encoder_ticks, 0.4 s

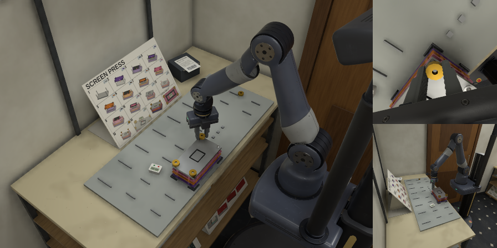R joints -3 34 102 0 44 40, 453 23 102, 0 0 -100, -59 -80 0, 25. Torso joints 556. Base. Camera -94 852 1153, 42 -57 -71, -80 -60 -1
2010,2440,3203,2047,2549,2502,25,556,0,0,2048

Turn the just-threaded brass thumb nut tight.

2009,2437,3208,2048,2543,3080,13,556,0,0,2048
